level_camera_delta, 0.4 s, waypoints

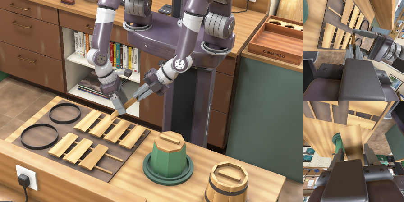R -72 1147 1544, 43 89 -13, 10 9 99, 64. L -16 1098 1544, -71 70 0, -69 -71 13, 9. Base. Camera 2149, 2 59 81, 100 -3 0

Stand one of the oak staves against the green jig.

R496492502500500500500 L500502498500499493491 B500500500
